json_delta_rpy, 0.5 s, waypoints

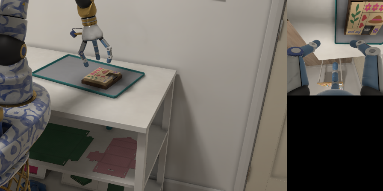R 441 -170 936, -4 -24 -97, 76 -64 13, 86, tips 0 -52 147, 44 26 147, -44 26 147. Base. Camera -1056 -677 1562, 88 18 -44, 23 -97 7

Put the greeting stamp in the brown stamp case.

{"arm": {"position": {"x": -29.0, "y": 12.9, "z": 8.1}, "rotation": {"roll": 0.0, "pitch": 0.7, "yaw": 0.0}, "thumb": {"thumb_x": 0.0, "thumb_y": -0.3, "thumb_z": 0.0}, "index": {"index_x": 0.1, "index_y": 0.2, "index_z": 0.0}, "middle": {"middle_x": -0.3, "middle_y": 0.2, "middle_z": 0.0}}, "base": {"forward": 0.1, "left": 0.0, "turn_left": 0.0}}
